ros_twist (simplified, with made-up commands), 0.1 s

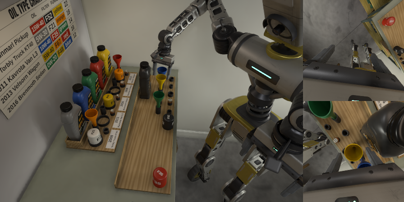R 195 -465 157, 15 10 -98, 54 -84 0, 72. L 333 216 354, 0 0 -100, 0 -100 0, 110. Base. Camera 690 278 812, -36 -62 -69, -86 50 0

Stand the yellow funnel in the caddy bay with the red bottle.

right_twist: {linear: {x: -0.001, y: 0.001, z: -0.047}, angular: {x: 0.00, y: 0.00, z: 0.00}}
right_gripper: {position: 0.072}
left_twist: {linear: {x: 0.000, y: 0.000, z: 0.000}, angular: {x: 0.00, y: 0.00, z: 0.00}}
left_gripper: {position: 0.110}
cmd_vel: {linear: {x: 0.000, y: 0.000}, angular: {z: 0.00}}
